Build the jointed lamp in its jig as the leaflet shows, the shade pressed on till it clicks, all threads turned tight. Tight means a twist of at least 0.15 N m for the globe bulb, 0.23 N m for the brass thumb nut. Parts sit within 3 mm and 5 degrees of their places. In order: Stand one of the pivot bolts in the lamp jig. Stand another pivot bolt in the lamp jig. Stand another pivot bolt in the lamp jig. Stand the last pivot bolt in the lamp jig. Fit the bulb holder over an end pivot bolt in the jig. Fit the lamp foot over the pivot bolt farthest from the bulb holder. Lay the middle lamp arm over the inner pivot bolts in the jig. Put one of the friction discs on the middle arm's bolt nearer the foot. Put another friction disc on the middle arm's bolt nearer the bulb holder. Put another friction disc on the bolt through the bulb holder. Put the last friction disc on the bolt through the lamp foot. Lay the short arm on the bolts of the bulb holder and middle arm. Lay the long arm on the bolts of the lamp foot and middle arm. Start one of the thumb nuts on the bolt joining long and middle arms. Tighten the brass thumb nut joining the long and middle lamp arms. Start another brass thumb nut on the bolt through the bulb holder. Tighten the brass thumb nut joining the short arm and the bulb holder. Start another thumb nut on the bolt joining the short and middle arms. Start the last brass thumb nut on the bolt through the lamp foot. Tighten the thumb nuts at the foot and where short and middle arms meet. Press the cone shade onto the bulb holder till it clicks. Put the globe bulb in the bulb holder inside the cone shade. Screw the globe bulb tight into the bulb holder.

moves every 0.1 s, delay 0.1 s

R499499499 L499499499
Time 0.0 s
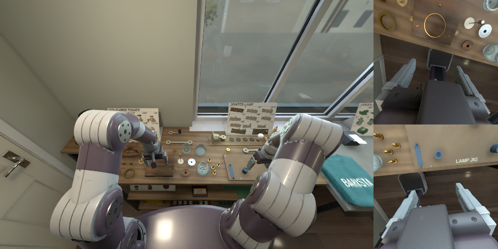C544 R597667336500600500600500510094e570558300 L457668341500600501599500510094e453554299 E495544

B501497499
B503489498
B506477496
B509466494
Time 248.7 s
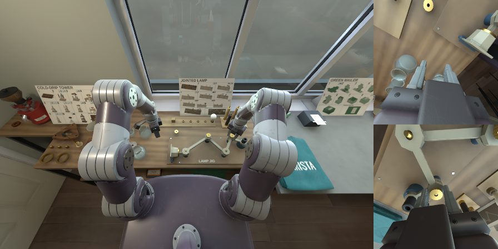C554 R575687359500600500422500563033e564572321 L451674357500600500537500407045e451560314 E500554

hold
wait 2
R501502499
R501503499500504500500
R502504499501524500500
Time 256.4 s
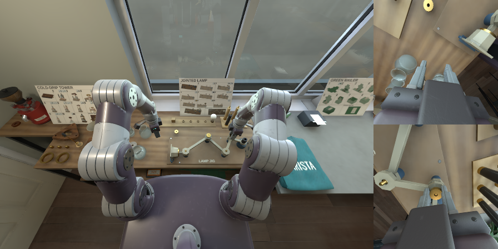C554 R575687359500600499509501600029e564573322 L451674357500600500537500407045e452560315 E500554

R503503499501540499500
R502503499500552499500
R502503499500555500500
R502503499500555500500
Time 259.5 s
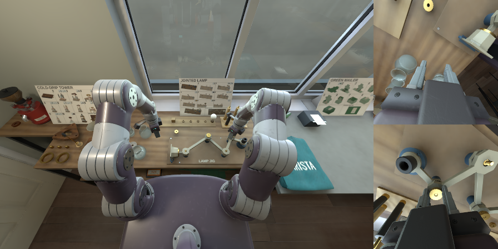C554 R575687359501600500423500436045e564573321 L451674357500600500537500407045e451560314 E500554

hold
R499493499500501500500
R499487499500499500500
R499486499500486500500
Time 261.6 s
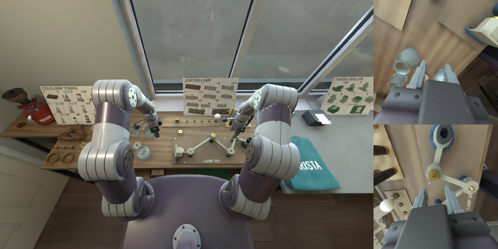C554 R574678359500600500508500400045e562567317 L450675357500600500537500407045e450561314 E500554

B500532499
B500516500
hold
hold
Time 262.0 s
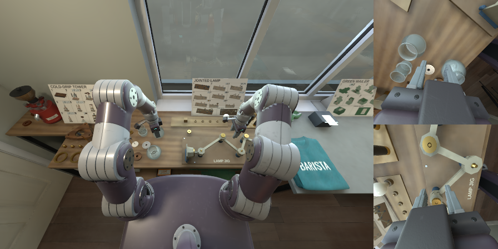C554 R576678359501600500508500400045e565567318 L453675357501600500537500407045e453560314 E500554

hold
hold
hold
hold
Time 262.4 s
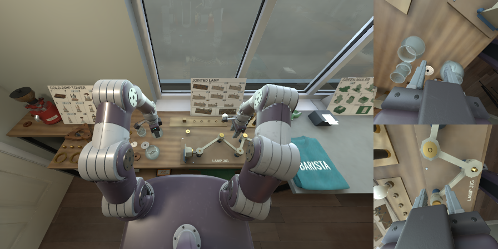C554 R575678359500600500508500400045e563567318 L451674357500600500537500407045e452560314 E500554

hold
hold
R493499501500497500500 L493499502500499500500
R484499503500494500500 L482499505500498500500
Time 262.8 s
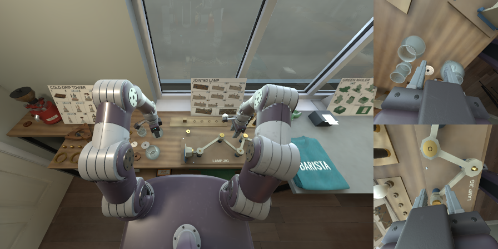C554 R573678359500600500510500400045e561567318 L450674357500600500538500407045e450561315 E500554

R472499507500489500500 L469500509500496500500
R463499510500486500500 L459501513501494500500
R458499511500483500500 L454502515500494500500
R456499511500482500500 L451503516500494500500
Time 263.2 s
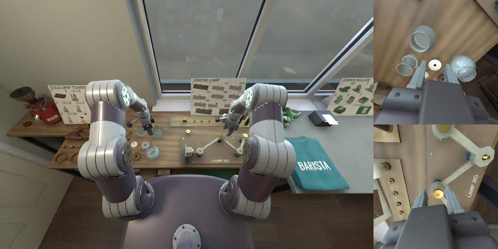C554 R560678363501600499529499404045e554567320 L435675362501600499544499410045e442564318 E500554

R455499512501482501500 L451505517501493501500
R455500513501482501500 L451508516501493501500
R455502512500482501500 L451510516501493501500
R455503512500482501500 L452514516500493501500
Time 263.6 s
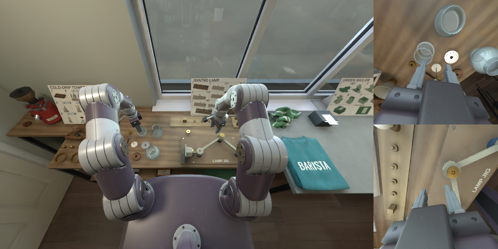C554 R540679368501600500553499416045e543570323 L414679369501600500553499415045e430572322 E500554

R455504513501482501500 L455519516500493501500
R455505512500481501500 L458525515501493501500
R456508512500481501500 L466531512501494502500
R457510512500482501500 L476535508501495502500
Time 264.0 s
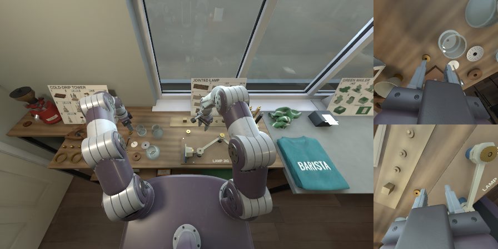C554 R521681374501600499574499433045e533575326 L396690375501600499561499421045e420587327 E500554

R459515511501482501500 L487530504501495501500
R461519510501482501500 L495520501
R468525509501483501500 L500509500
R476528506500484501500 L501502499501499501500
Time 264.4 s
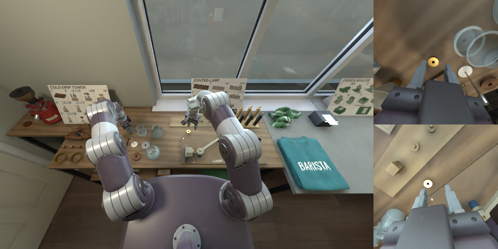C554 R505690378501600500589499455045e523586329 L393699377501600500564499423045e417597328 E500554

R486525503500488501500
R495518501501492501500 L501499500
R500509500501496501500
hold
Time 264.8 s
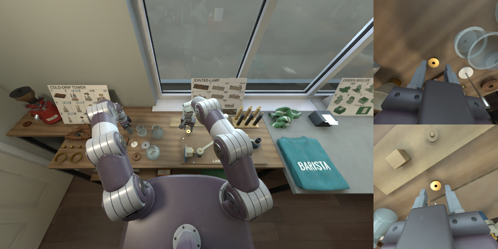C554 R501698379501600500594499467045e520594331 L393700377500600500565500424045e417597328 E500554

hold
R501499499
hold
hold
L502498499
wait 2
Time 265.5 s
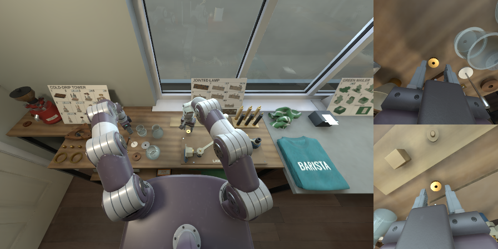C554 R501698379500600500594500467045e520594331 L393699377500600500565500424045e417596329 E500554

hold
R502505499
R502511498
R502515498
R502516499
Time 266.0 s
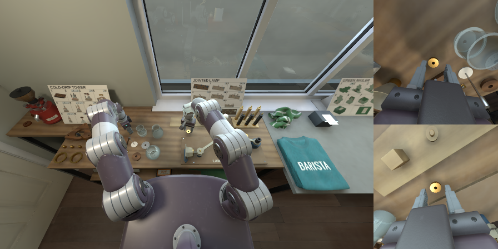C554 R501701379500600500594500467045e520597332 L393699377500600500565500424045e418596329 E500554

R502513499
R501510499
R501505499
hold
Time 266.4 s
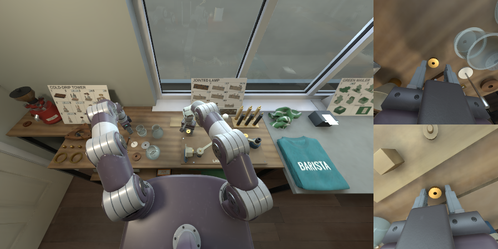C554 R501707379500600500594500467045e520601333 L393699377500600500565500424045e417596329 E500554

hold
hold
R501499499501499500460
R501499499501499500460
R500499499500500501460
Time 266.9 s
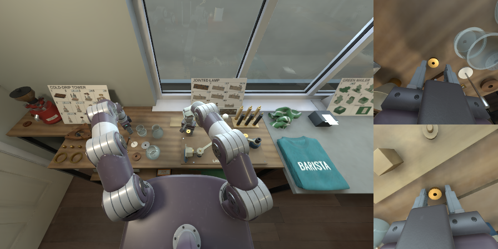C554 R502707379500600500595500467029e520601333 L393699377500600500565500424045e417596329 E500554

R501499499500500501490
R501499499500500500490
R501499499500500500490
hold
